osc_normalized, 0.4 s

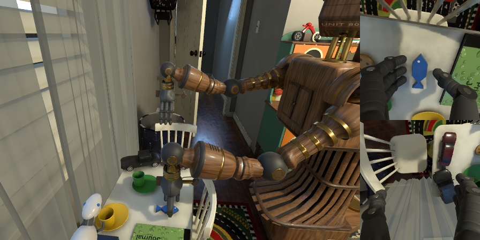R 734 -81 712, 0 0 -100, 0 100 0, 126, tips 0 -75 145, 23 74 147, 0 74 147, -23 74 147. L 678 310 516, 0 -1 -100, 0 100 -1, 49, tips 0 34 144, 23 -33 146, 0 -33 146, -23 -33 146. Camera 648 819 1104, 2 -91 -42, -100 -4 4

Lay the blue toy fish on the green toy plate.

[0.000, 0.000, 0.000, 0.000, 0.000, 0.000, -1.00, 0.000, 0.000, 0.000, 0.000, 0.000, 0.000, 0.000, 0.000, 0.000, 0.000, 0.000, 0.000, 0.001, 0.002, -0.084, 0.000, 0.000, 0.000, 0.21, 0.000, 0.000, 0.000, 0.000, 0.000, 0.000, 0.000, 0.000, 0.000, 0.000, 0.000, 0.000]
